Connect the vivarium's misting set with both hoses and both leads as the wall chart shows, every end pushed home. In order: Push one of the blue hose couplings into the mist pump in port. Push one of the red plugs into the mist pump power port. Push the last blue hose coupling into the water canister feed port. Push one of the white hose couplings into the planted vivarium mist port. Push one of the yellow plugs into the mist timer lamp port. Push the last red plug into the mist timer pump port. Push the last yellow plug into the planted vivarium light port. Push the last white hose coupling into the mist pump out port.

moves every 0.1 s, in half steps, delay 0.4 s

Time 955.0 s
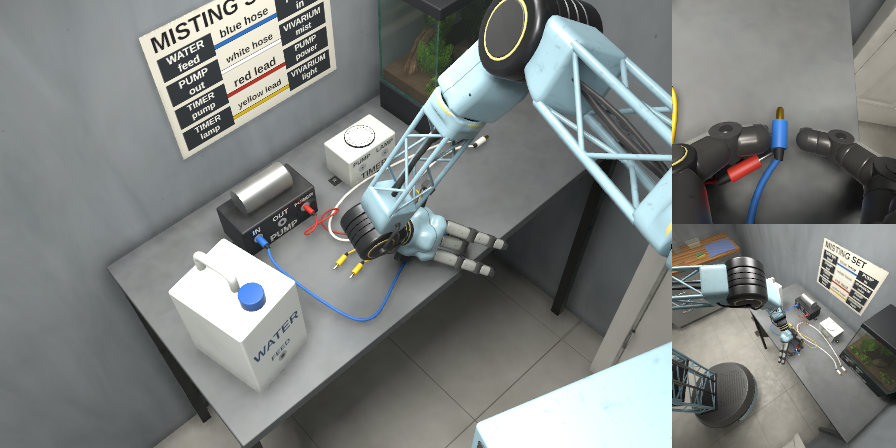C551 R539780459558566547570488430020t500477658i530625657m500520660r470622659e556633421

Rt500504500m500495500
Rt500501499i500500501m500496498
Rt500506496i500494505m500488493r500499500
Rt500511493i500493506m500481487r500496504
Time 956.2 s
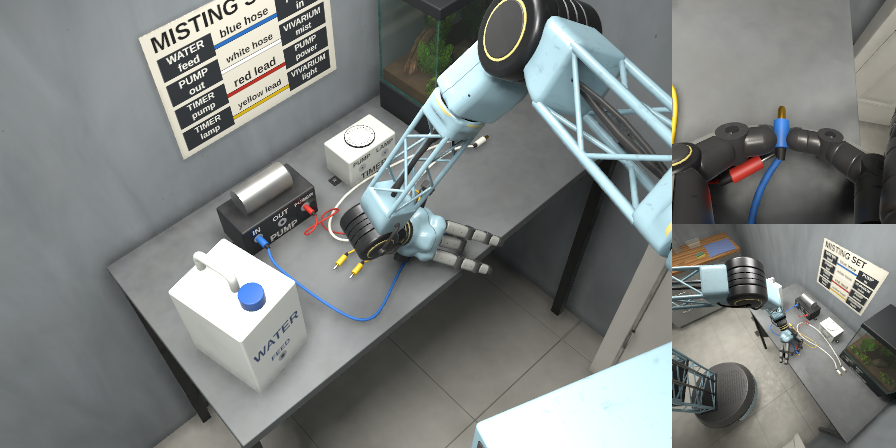C551 R539780459558566547570488430007t500482658i530608671m500512660r470612668e556634420

R475448455500482500500t500510495i500503498m500484491r500501500
R461448432500466500500t500507496m500487493r500499500e483438495
R450456414500456500500m500489493e473448491
R447466408500452500500t500508496i500504497m500486492r500499500e462456487
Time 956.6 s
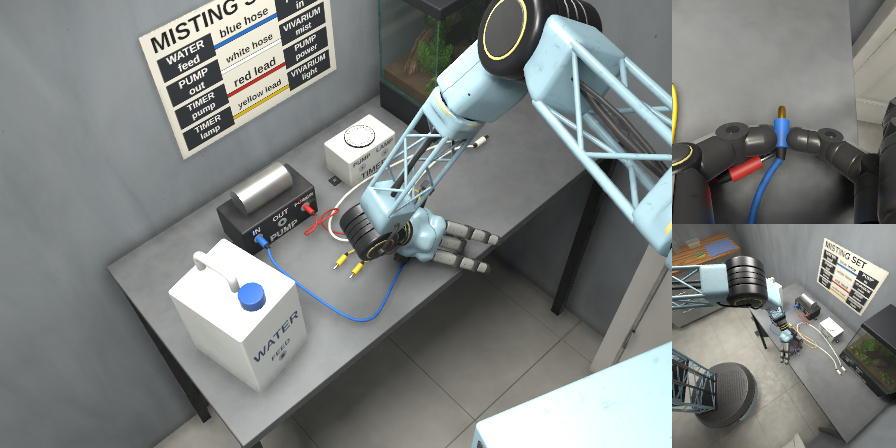C551 R538778458558566547571487431007t500482658i530604673m500512660r470606672e556629421

R443476405500452502500t500510494m500484490r500505497
R444482403500452502500t500511494m500482489
R444488403500450500500t500512493m500480487
R441492405500448500500t500514492m500478485
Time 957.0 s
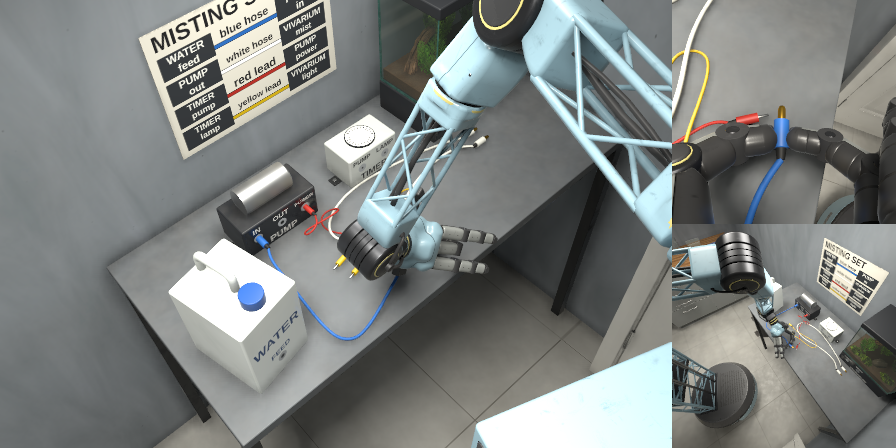C551 R531768445546567559585488448007t500482658i530603674m500512660r470603674e553620420

R441498405498448502500t500514491m500477484
R441500405498448502500t500515491m500476484
R443504405500448500500
R441508407500446502500
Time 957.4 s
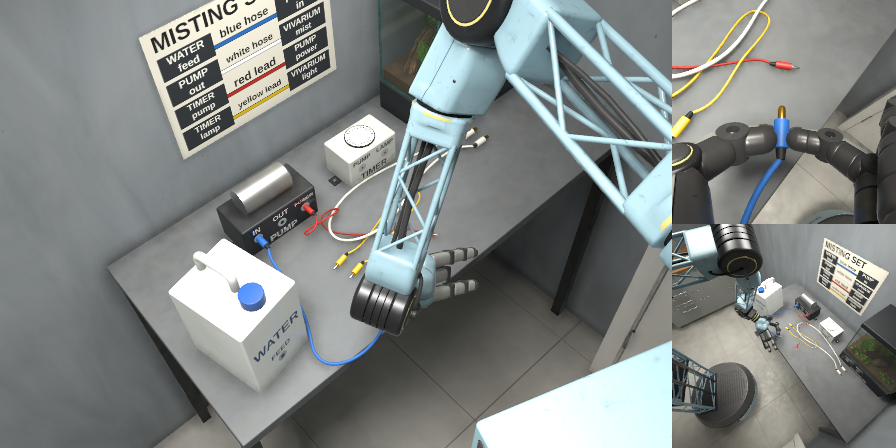C551 R518764424520567571598489483007t500482658i530602674m500512660r470606671e541615415

R436510410498446502500
R436512412498446502500
R433514415498444500500
R428518423498444500500
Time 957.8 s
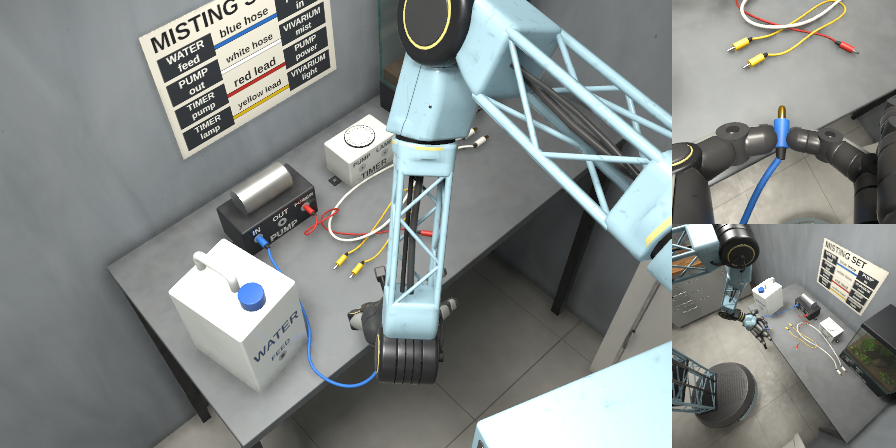C551 R505764403491568573597489522007t500482658i530601674m500512660r470608671e528617409

R418520443498452502500
R414520467498464502500
R426514493498480500500
R445508513
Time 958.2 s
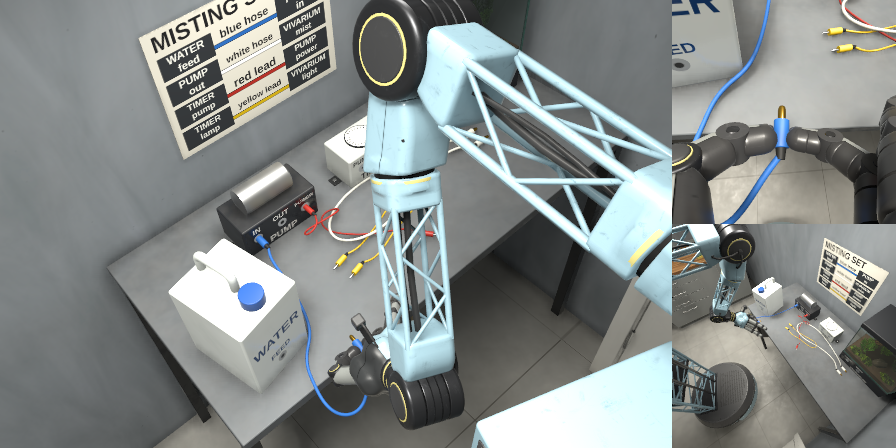C551 R491766384463569562580490559007t500482658i530601674m500512660r470608671e515620402

R471502515
hold
Rt500514492m500478486
Rt500511494i500505497m500483490r500499501
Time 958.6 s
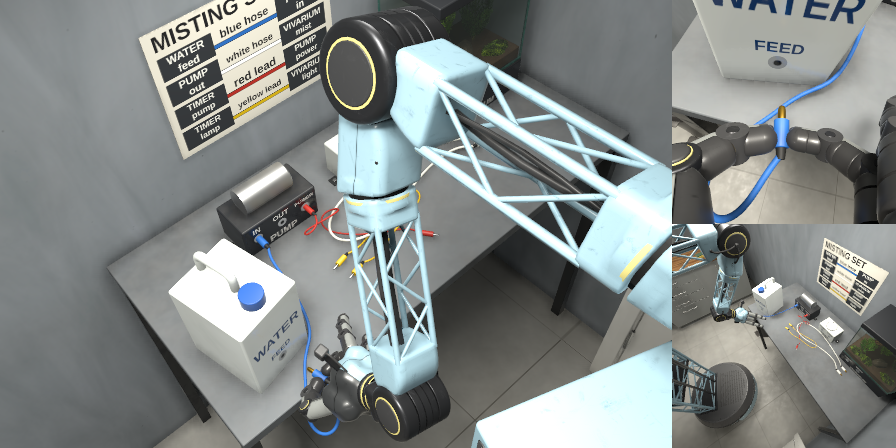C551 R472770375447569550561490579007t500482658i530601674m500512660r470608671e507620395

Rt500507496m500487493
hold
Ri500505497r500501499
hold
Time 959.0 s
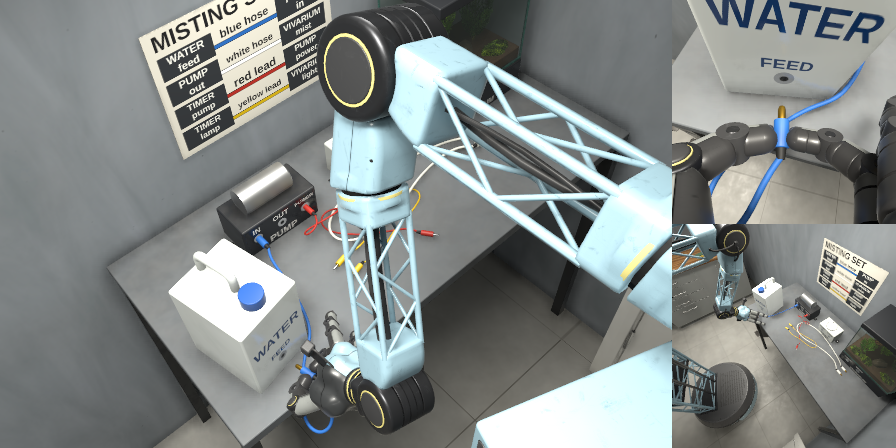C551 R470771377447569549561491579007t500482658i530601674m500512661r470608671e507619395

Rr500500499
R500500500r500497502
R498500502r500495503
R490500508r500494503
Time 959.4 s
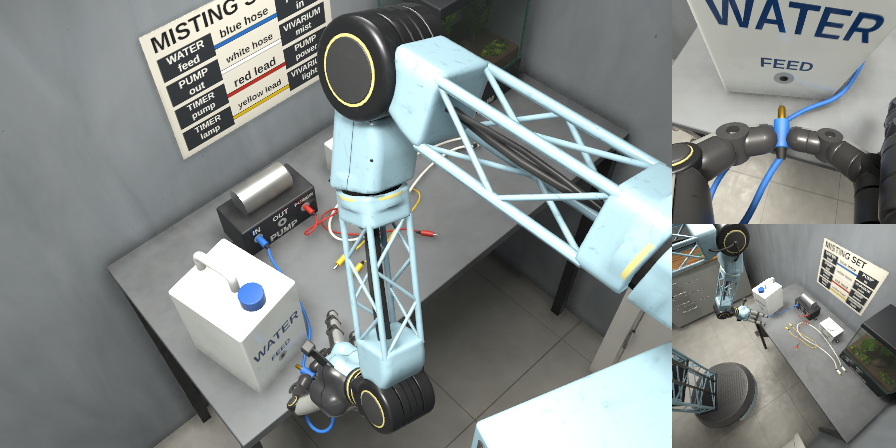C551 R470771377447569549561491579007t500482658i530605672m500512661r470606671e507619395

R481498517r500498501
R476498520r500498501
R477498518r500497501
R483498515r500497501
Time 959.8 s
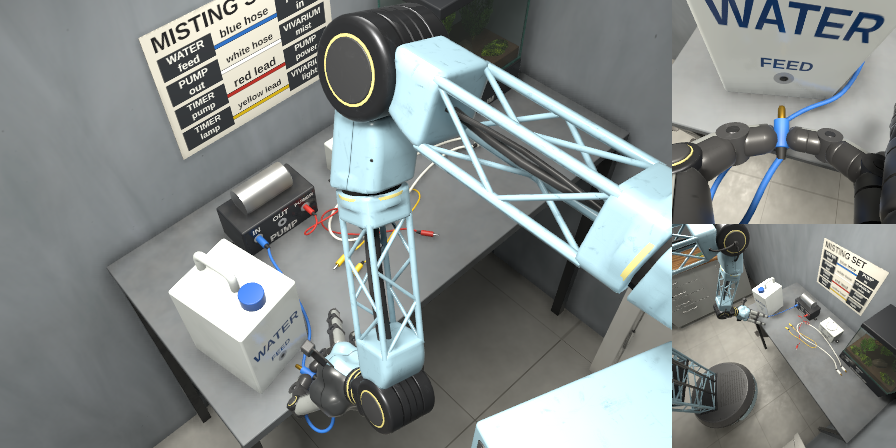C551 R469771377447569549561491579007t500482658i530607671m500512661r470604673e507619395

R488500510
R491500507502500502500r500497501e493506493
R493500505503500505500
R493500505505500507500
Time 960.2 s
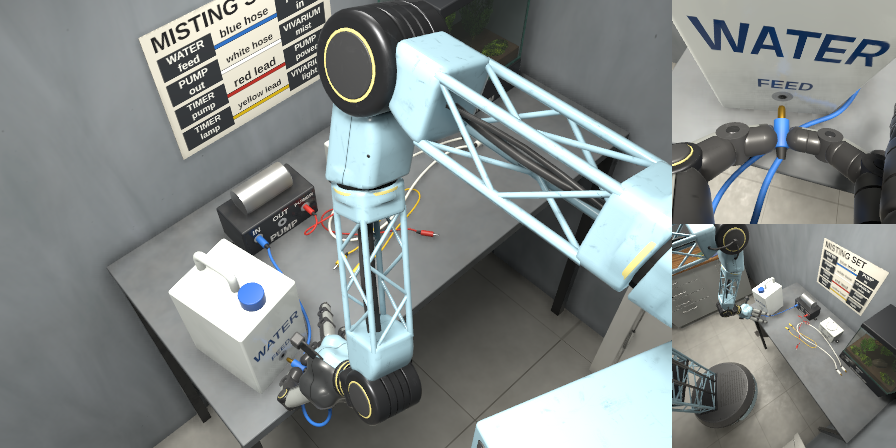C551 R465770381447569549561491579007t500482658i530607671m500512661r470600674e507617395

R493502505
Rt500509495m500485491r500499501
R496500501502500502500t500510495m500483490
Rt500512494m500481488
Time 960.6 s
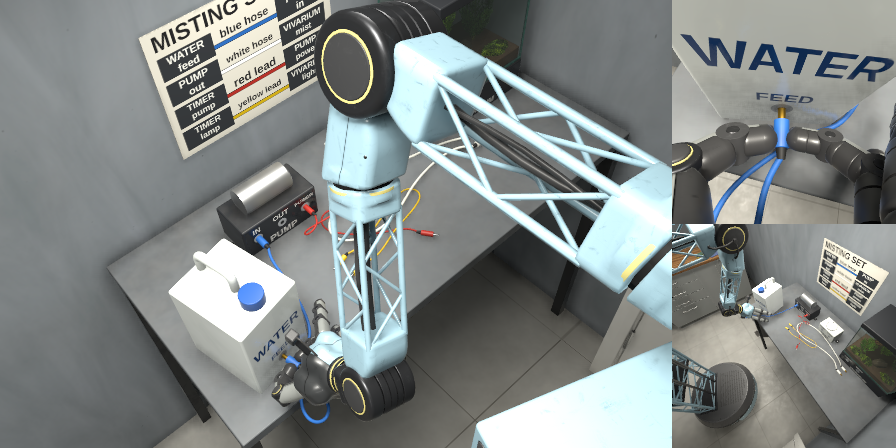C551 R463771382446568550561491579007t500482658i530607671m500512661r470597675e507618395

Rt500513493m500478486
Rt500514492m500476484
Rt500511494m500481488
Rt500504498m500493497
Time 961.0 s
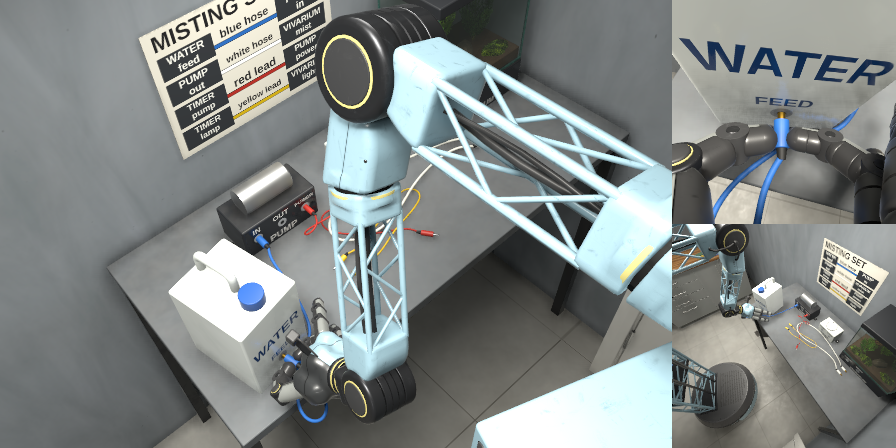C551 R462771383444566551561491578007t500482658i530607671m500512661r470596676e506619395

R500500500t500499500m500500501
Rm500501500
Rt500498500
R505504497500500502500m500502500
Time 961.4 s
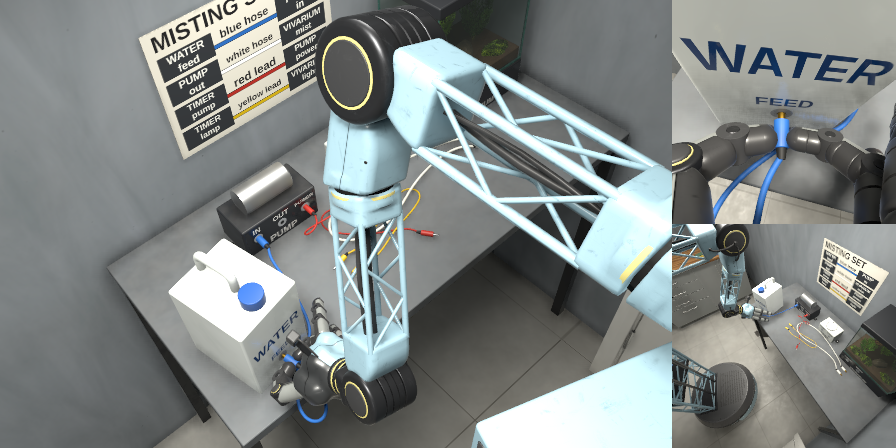C551 R462771383444565551561491578007t500482658i530607671m500512661r470595677e506620395

R509508493499498504500t500496500m500503500
R511508494499498504500t500495500i500506496m500508499r500510495
R511506494499498504500i500507495m500508499r500517491
Rt500498500i500513490m500505499r500517490
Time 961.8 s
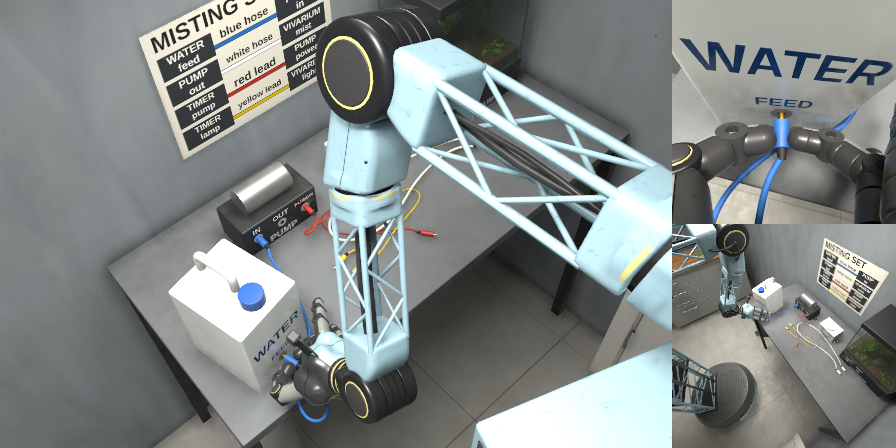C551 R462771383444565551561491578009t500481658i530607671m500513661r470595677e507620395

Rt500501500m500501500r500514491
Ri500509493
Ri500507493r500508494
Rt500503500i500506495m500498500r500511490
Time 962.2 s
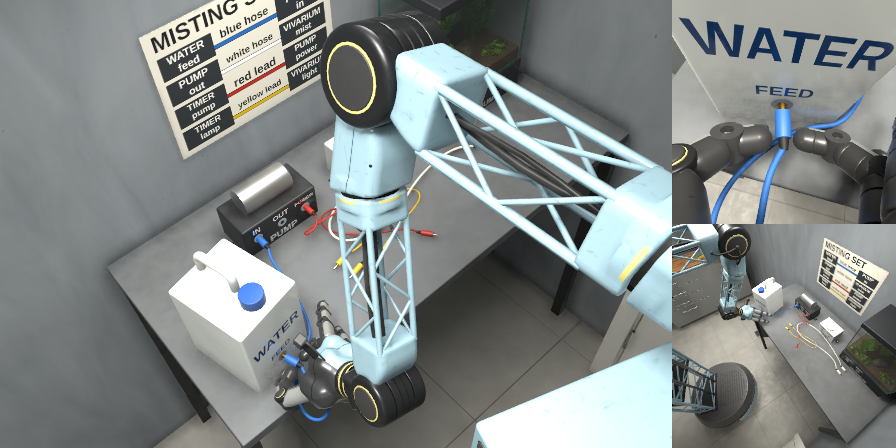C551 R464772382442564550561493579020t500477658i530611668m500520660r470603673e508623396

Rt500505500m500495500
Rm500495500
Rt500504500m500495500
Rt500504500m500495500
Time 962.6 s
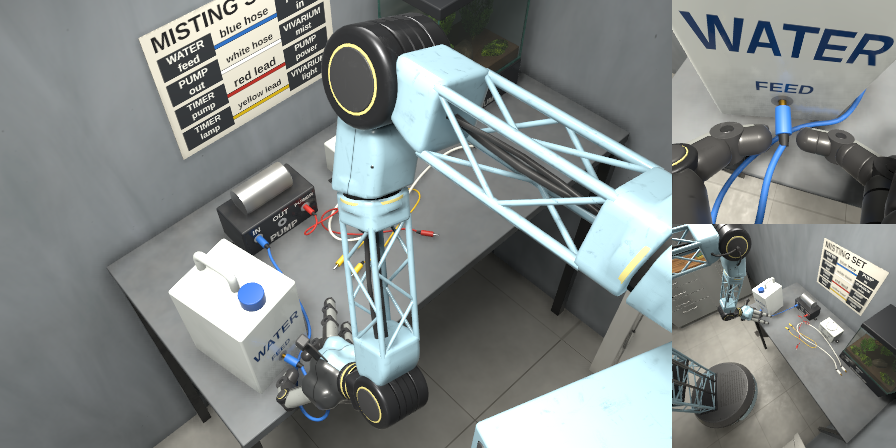C551 R464772381442564550561493579020t500477658i530621661m500521660r470615665e508623396

Rt500500499m500495500
Rt500500499i500499501m500496498
Rt500505496i500496503m500490493r500502498
Rt500510494i500493506m500483489r500498501
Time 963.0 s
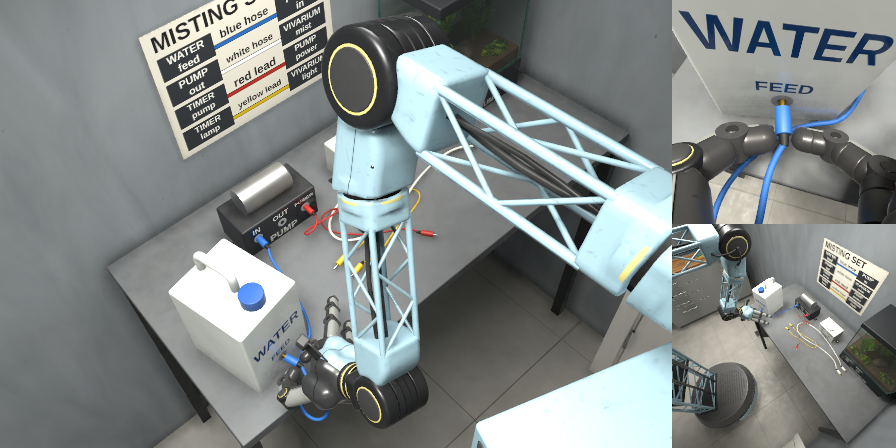C551 R464772381442564550561493579011t500482658i530625657m500516660r470619662e508623396

Rt500513493i500493506m500481489r500495504
Rt500511494i500492506m500483490r500494504
Rt500508496i500492506m500488494r500495503
Ri500492506m500489495r500497502
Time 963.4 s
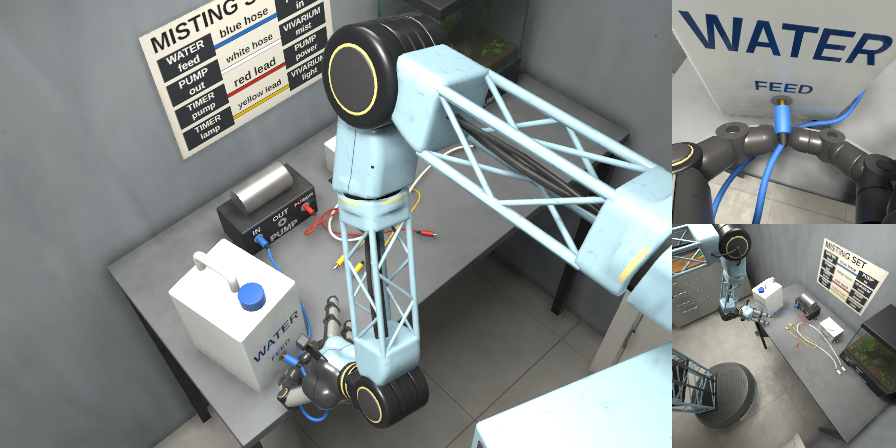C551 R464772381442564550561493579008t500482658i530624658m500513659r470619662e508623396

Ri500492505
Rt500507496i500492505
Rt500509496i500493504m500486493
Rt500507496i500492504m500489494r500503498
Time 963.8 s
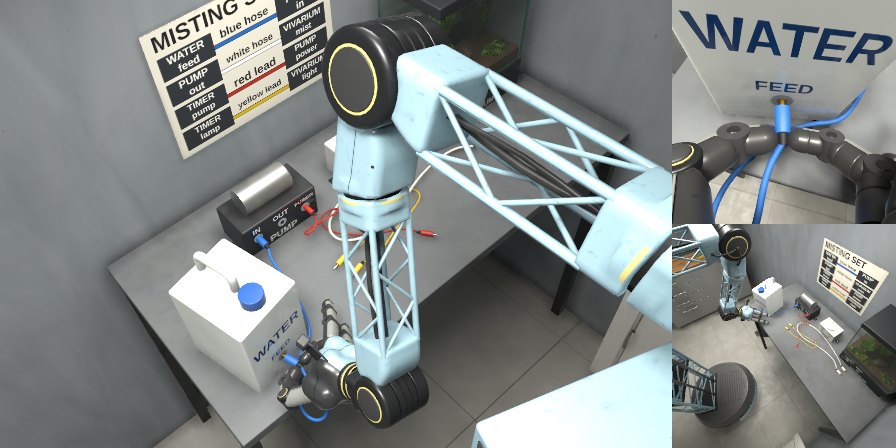C551 R464772381442564550561493579007t500483658i530614665m500513660r470608670e508623396

Rt500509496m500486493
Rt500510494i500494503m500484491
Rt500512493i500494502m500482489
Rt500513493i500495502m500479488
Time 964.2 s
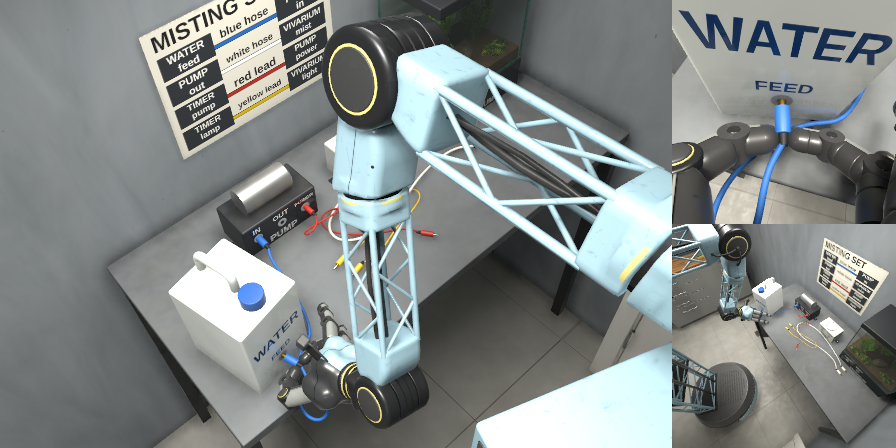C551 R464772381442564550561493579007t500483658i530605671m500513660r470605672e508623396

Rt500515491m500476485
R495502503
R490502508
R488502510
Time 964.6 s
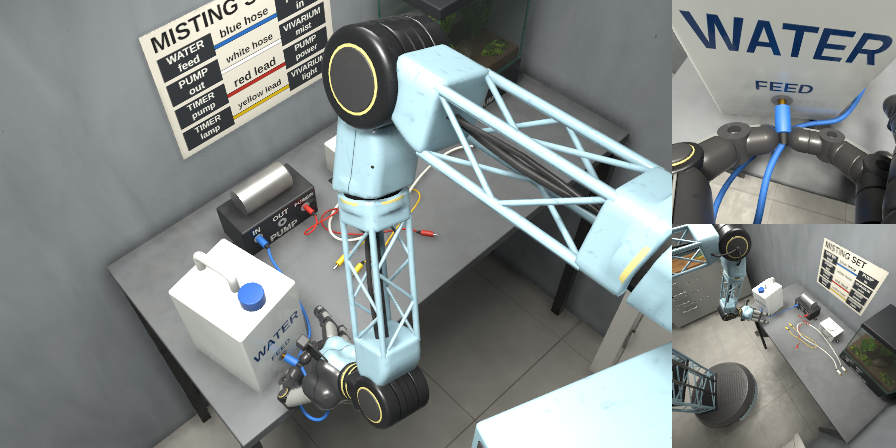C551 R464772381441564550561493579007t500483658i530598675m500513660r470605672e508623396

R485502514
R481502515
R479502517
R479502519
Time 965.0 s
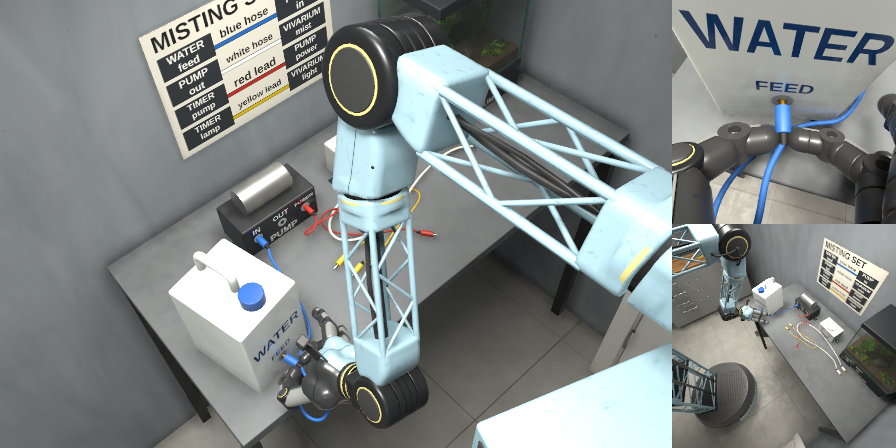C551 R464772381441564550560493579007t500483658i530595676m500513660r470605672e508623396

R479502517
R483502515
hold
hold
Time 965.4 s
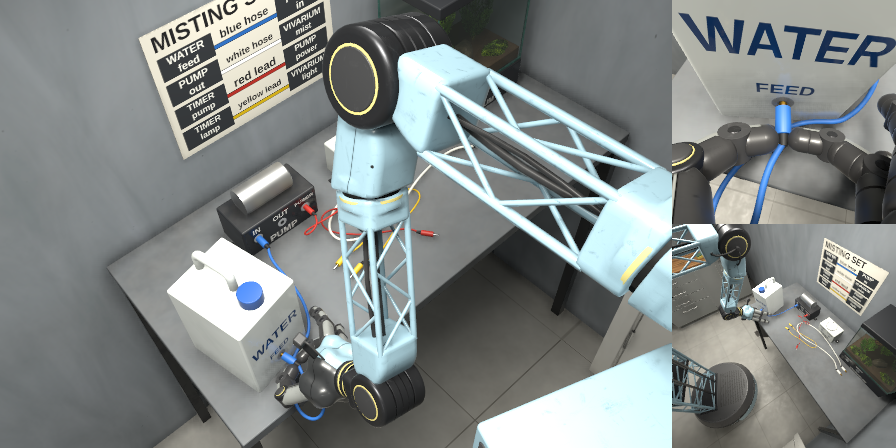C551 R463772382441564550561493579007t500483658i530595676m500514660r470605672e508623396

hold
R497500504
R504498499
R505498497
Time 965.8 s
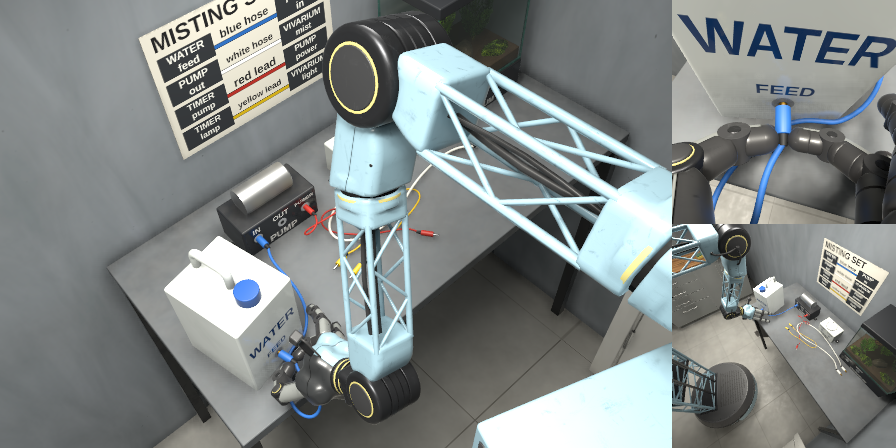C551 R461772383441564550561493579007t500483658i530595676m500514660r470605672e508622396

Rt500514491m500478486
Rt500513492i500499501m500480488
Rt500512493m500482489r500502499
R500502500t500508495i500497501m500487493
